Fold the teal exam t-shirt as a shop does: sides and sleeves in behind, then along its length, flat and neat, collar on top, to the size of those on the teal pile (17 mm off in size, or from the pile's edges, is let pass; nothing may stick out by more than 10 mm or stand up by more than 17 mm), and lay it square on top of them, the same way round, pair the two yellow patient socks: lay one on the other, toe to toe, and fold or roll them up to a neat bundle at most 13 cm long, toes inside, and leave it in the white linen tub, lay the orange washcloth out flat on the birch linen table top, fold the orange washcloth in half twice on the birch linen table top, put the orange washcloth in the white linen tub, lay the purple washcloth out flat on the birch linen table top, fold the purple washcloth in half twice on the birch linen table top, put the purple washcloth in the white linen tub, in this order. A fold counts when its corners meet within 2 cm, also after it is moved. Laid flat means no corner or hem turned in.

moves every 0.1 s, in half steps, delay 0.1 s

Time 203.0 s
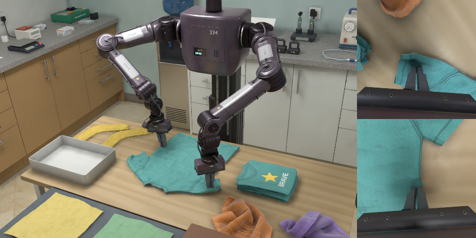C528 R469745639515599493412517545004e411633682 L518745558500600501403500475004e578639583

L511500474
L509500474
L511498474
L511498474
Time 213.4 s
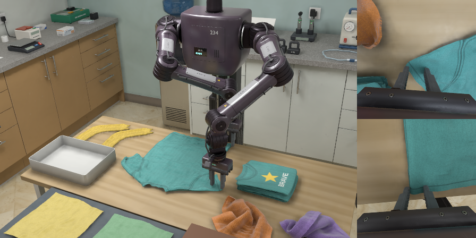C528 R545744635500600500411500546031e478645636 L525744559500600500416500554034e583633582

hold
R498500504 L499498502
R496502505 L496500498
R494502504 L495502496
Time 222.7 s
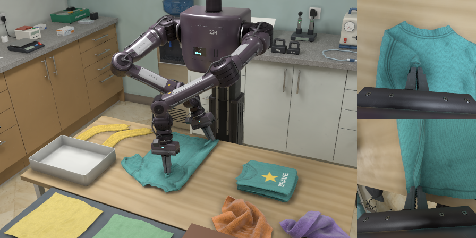C528 R527743643542588478422548540003e429648660 L475743583503596473409514538003e537639598

hold
hold
hold
R501498503 L499498502
R498498504 L496498505
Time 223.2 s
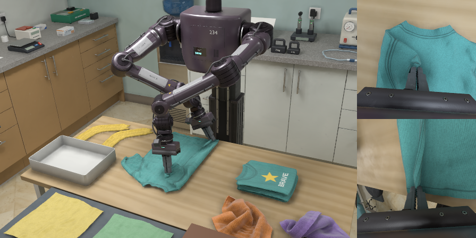C528 R527743643542588478422548540003e429648660 L476743583503596473409514538003e538639598

R497498503502500501500 L493498506499500502500
R497498503 L492496508
R497498503 L492496508
R498498504 L496496505
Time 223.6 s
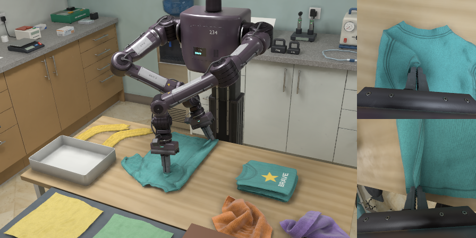C528 R526743644542588478422547541003e428647660 L474742583503596472408513538003e537639599

L498498504
hold
hold
hold
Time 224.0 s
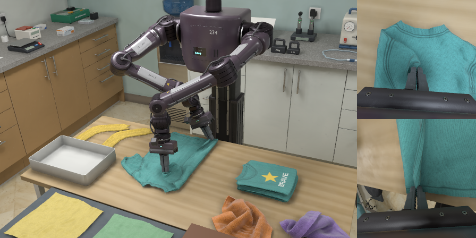C528 R526743644542588479422547541003e428647660 L473742584503596472408513538003e536639600

hold
R501498503501500503523 L502498501500500500527
L502496501
R502498501
R500498500499500502500
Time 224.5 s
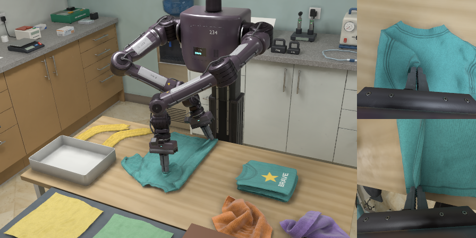C528 R526742644541589479421546541003e428647660 L473742584503596472408514538006e536639600

L502496501
R502498501501500503500
R499498502 L501496503501502503500
R499498502502500505500 L500496504
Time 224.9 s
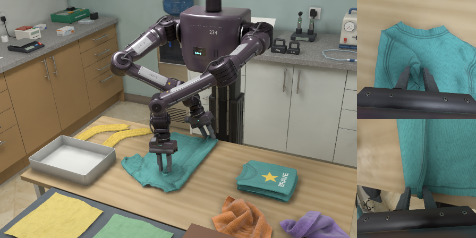C528 R525742644540589479421545541026e429646659 L473742584503596472408513538030e536639599

R498498505504500511500 L498496504503502503500
R496498505507500514500 L494496508506502507500
R493498506507500514500 L492494508506502507500
R493498506507500514500 L490494509506504507500
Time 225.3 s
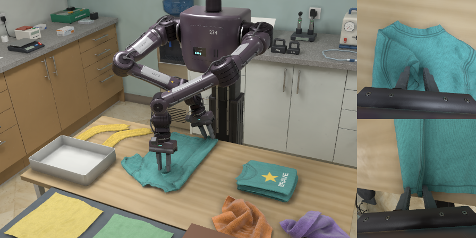C528 R524742645533593483417537543026e431646656 L471741585498597475409509540030e537639598

R492498509507500514500 L489496510504504506500
R491498507507500514500 L488496512504502506500
R491498507507500514500 L488496512506502507500
R491498507507500514500 L489498510506502507500
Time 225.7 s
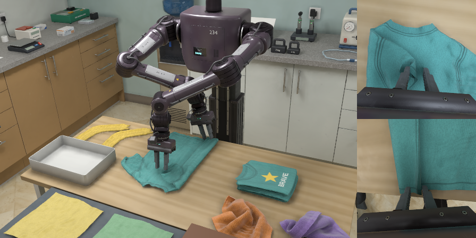C528 R522742646523597488414526544026e436645652 L468740587493598479409503542030e539638597

R492500508507500514500 L489500510506504507500
R492504508508500517500 L489502510508504506500
R492506508508500517500 L491504511508504506500
R492506509509500515500 L489506510508504508500
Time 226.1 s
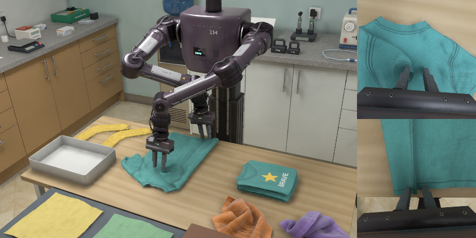C528 R519742648512599494412514546026e442645647 L466741589489598485410497544030e540639596

R490506509508500517500 L490508509508504508500
R491506507508500517500 L490506509508504506500
R493504506506500516500 L492504509508504506500
R493502506507500514500 L494502508508504506500
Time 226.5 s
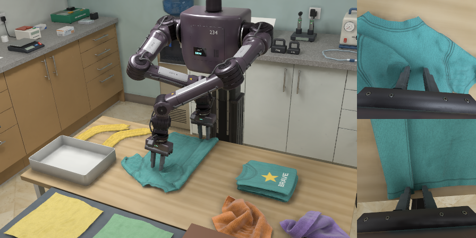C528 R517744649500600500411500546026e449645643 L463742591483598491412489547030e541641596

R496496505505500509500 L499498506
R498490504 L501492503
R499482502e501480494 L501484503
R499476502e502468490 L501476503
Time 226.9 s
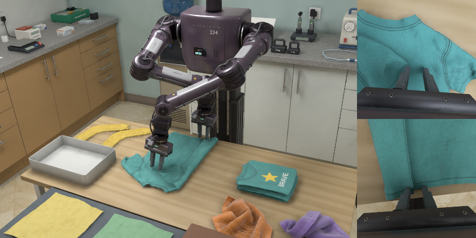C528 R516742650495600503412494546026e453645641 L462742592481598494413486548030e542641595

R500470500e503460488 L503472503
R501470503e500464491 L503472503
R501480503e499482497 L502480501
Re497496501
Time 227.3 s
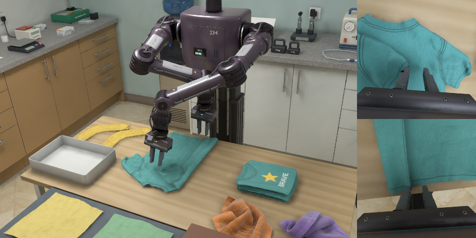C528 R516736650495600502411494546026e454638639 L463736592481598494413486548030e543638594

hold
R500500500 L501500503
hold
hold
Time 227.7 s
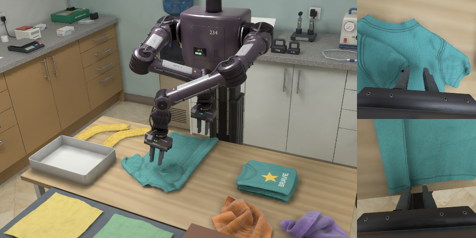C528 R516736650495600502411494546026e454637639 L463736592481598494413486548030e543638594

R476492516497500497508 L526488496
R449486528495500491500 L552476490502500496500
R438484532494500489500 L559472491502500495500
R434482530494500489500 L558474497502500495500
